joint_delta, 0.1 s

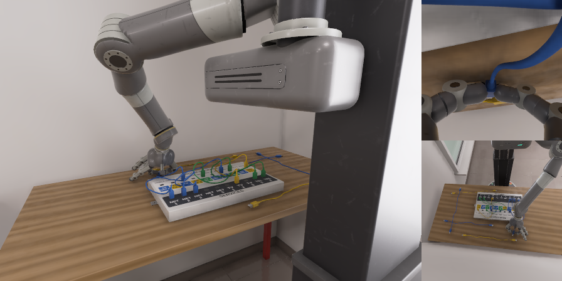R joints -51 96 -50 90 -29 -32 38, 726 85 10, 57 -8 -82, 30 95 12, 6, tips 0 -17 157, 30 115 165, 0 13 159, -30 109 169. Torso joints 971. Base. Camera -263 405 404, 83 -50 -23, -52 -85 -1

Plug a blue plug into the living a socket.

R499501500498495506501494t500516490i500493505m500475484r500492505 B500500500
